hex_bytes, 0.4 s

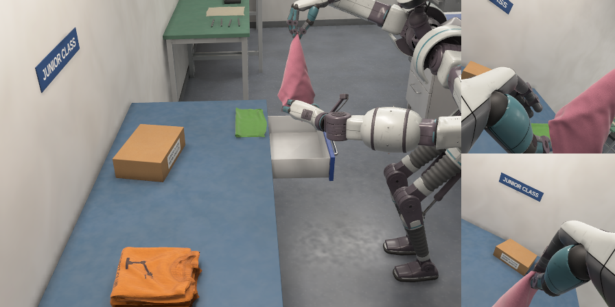R 232 604 1914, -31 93 -17, -95 -32 0, 0, tips 21 50 154, 25 65 155, 7 60 154. L 232 821 1710, 7 37 93, 97 21 -15, 46, tips 22 -24 153, 30 -91 154, 6 -90 154. Base. Camera 1892, -2 51 86, 100 4 0

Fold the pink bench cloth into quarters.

7EC80280488B8B055CFFF8008008008008008008008008008008008008008008009E5800800800800800800800800800800800800
